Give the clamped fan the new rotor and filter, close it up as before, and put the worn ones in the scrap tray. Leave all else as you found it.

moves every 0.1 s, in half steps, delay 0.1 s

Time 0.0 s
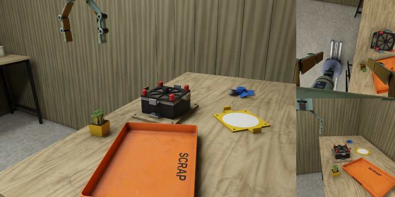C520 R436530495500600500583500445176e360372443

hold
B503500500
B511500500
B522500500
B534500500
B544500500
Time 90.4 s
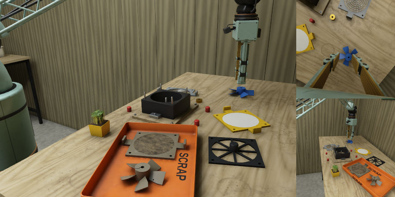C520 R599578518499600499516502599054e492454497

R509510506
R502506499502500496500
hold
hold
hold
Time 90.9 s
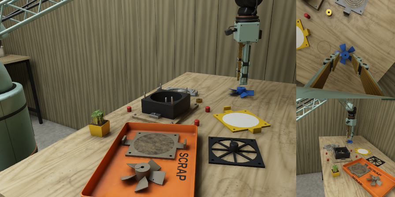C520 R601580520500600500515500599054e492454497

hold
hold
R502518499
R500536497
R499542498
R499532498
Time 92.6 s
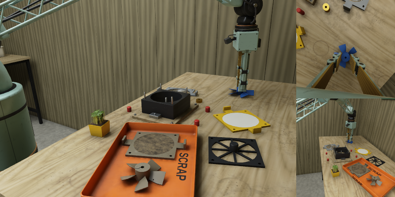C520 R601589519500600500515500599036e494458498

R500500500
hold
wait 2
R499478498
R492452496
R476424488
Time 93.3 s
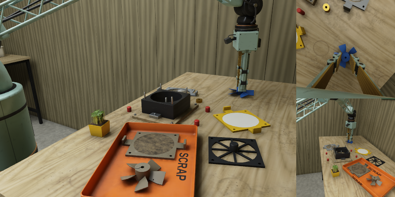C520 R601586519500600500515500599036e493454497

R456416478501502502500
R432422466500504503500
R414434460500504503500
R406452456498504504500
R401462452499504506500
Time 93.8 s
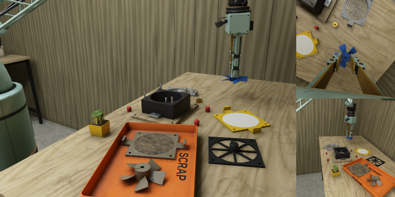C520 R585567512503600501517499598036e478426491

R400474451499506506500
R397480450499506506500
R397484450
R396490449498504507500
R396492449498506507500
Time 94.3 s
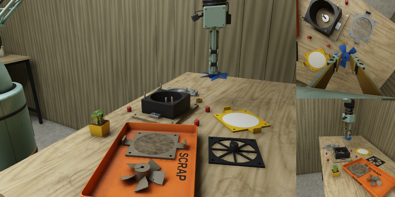C520 R558561499503600501521499598036e461405484

R396496449499506506500
R396498449499504506500
R396500449498504504500
R397502450498506504500
R398506452
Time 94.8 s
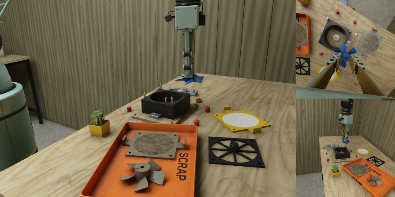C520 R531561486502600501526499597036e445391476

R413510458498504507500
R432512466
R459522479
R479532489498502504500
R495542496
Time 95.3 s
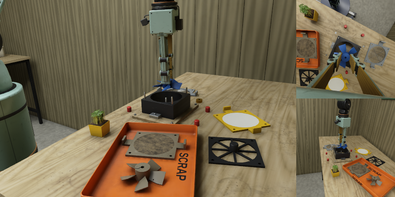C520 R513564477501600500528499596036e440387473

R499540498
R500530500
R500516500
R500506500
hold
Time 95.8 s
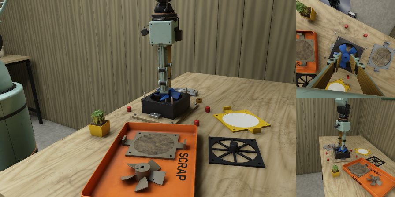C520 R513572477500600500529500596036e445391473

hold
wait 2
R500506500
R500512500
R500512500
R500508500
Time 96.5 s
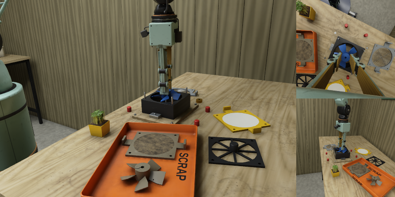C520 R513574477500600500529500596036e446392473

hold
hold
hold
hold
hold
R499518498
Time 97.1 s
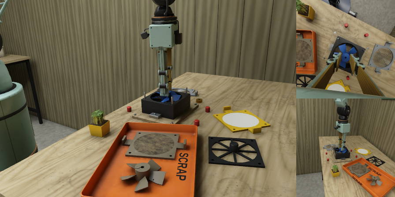C520 R513574477500600500529500596036e447392473

R500534500
R500540500
R500530500
R500522500
R500512500
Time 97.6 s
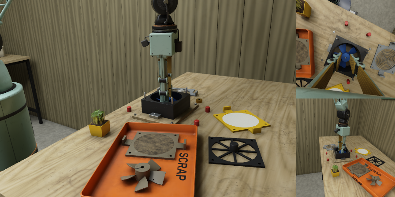C520 R513583477500600500529500596036e452397474

R500504500
hold
hold
R500502500500500500515
hold
hold
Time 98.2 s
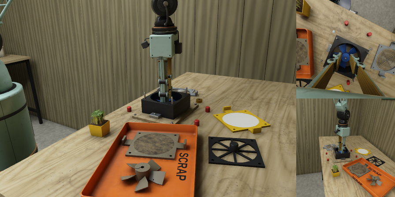C520 R513583477500600500529500596039e452397474

hold
hold
hold
R502492499
R500476500
R501460502
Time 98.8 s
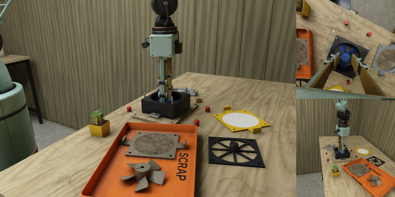C520 R513581477500600500529500596051e451396473

R502450503
R517448509500498500500
R541444524500494500500
R564452542500492500489
R581470554501490502500
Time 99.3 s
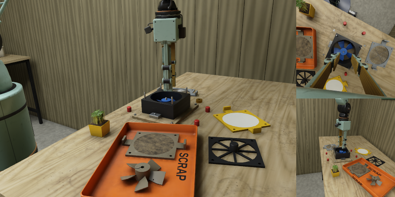C520 R520567481501600500526500597051e445391476

R590488559501488502500
R593498560500488500500
R590512559500490497500
R584532554502490496500
R567556542502492496500
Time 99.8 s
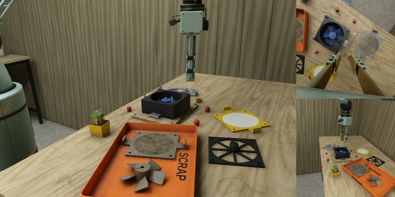C520 R543568496498600499516501599040e459403484

R543574527502494496500
R525574516
R510560507
R502538503
R498522501
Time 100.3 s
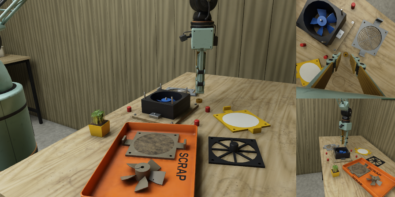C520 R550583500499600499514501599040e469415488

R500512500
hold
hold
hold
R500518500
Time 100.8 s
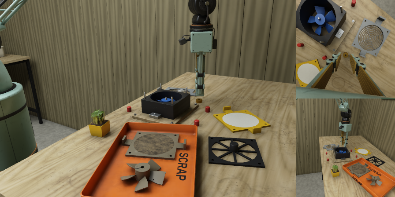C520 R550584500500600500514500599040e469415487

R500536500
R500542500
R499532498
R500520500
R500514500
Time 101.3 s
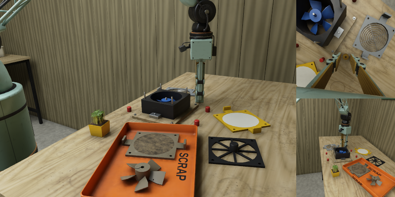C520 R550593500500600500514500599040e473420488

hold
hold
hold
R500500500500500500460
hold
hold
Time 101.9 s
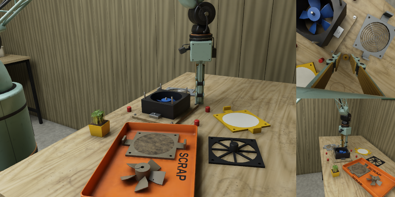C520 R550593500500600500514500599039e473420488

hold
hold
hold
hold
hold
R500478500
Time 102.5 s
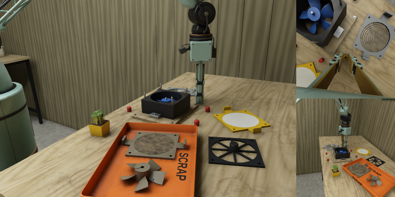C520 R550593500500600500514500599024e473420488

R497452500
R490420493
R480404487
R459404473
R441418462500502503500
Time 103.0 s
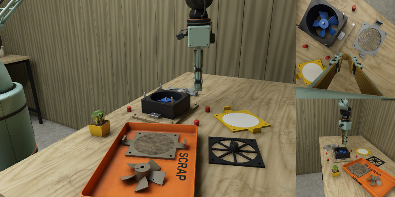C520 R545574498501600500514500599024e461406485

R422444451
R411468442500502503500
R406490439500504503500
R406502439
R413522445
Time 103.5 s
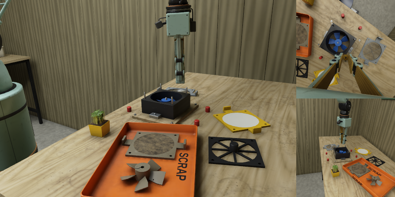C520 R523566483502600501516498599024e445391476

R429540456496502505500
R457548473
R482542489
R495532496
R500520500
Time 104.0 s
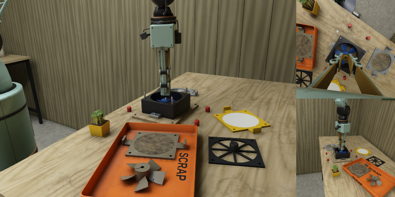C520 R513576477500600500517500599024e448393473

hold
hold
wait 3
R502502499
R503504498
R502508499
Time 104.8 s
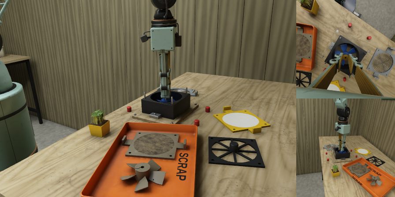C520 R513577477500600500517500599024e449394473

R500510500
R500510500
R500508500
hold
R502504499
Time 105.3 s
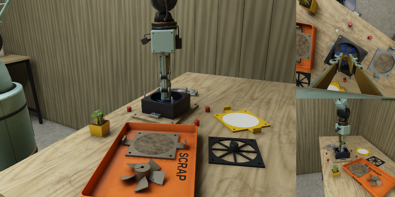C520 R513579477500600500517500599024e450395473

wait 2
R500504500500534500500
R500504500500570500500
R502504499500586500500
R502504499500586500500
R502504499500586500500
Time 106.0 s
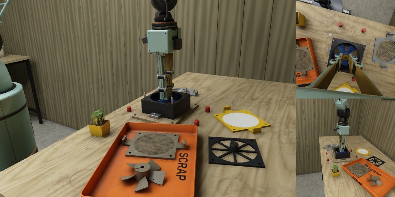C520 R513579477500600500560500580024e450395473

R500504500500586500500
R500504500500586500500
R500504500500586500500
R502504499500586500500
R502504499500586500500
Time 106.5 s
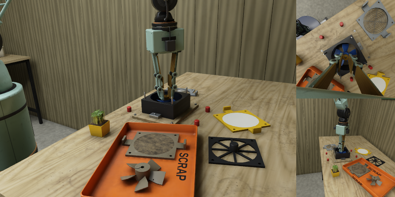C520 R513579477500600500599500515024e450395473

R502504499500586500500
R502504499500586500500
R502504499500588500500
R502504499500588500500
R502504499500586500500
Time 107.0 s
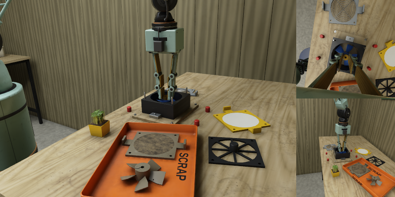C520 R513579477500600500580500440024e450395473

R502504499500586500500
R502504499500586500500
R502504499500586500500
R502504499500586500500
R502504499500586500500
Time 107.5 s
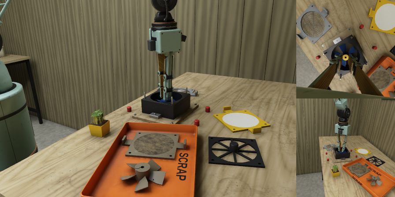C520 R513579477500600500515500401024e450395473

R502504499500586500500
R502504499500586500500
R502504499500586500500
R502504499500586500500
R502504499500586500500
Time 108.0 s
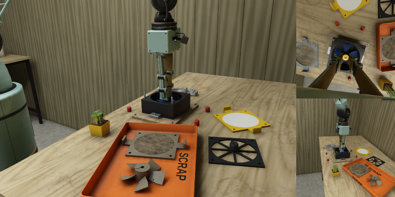C520 R513579477500600500441500419024e450395473

R502502499500588500500
R502502499500588500500
R502502499500586500500
R502502499500586500500
R502502499500586500500
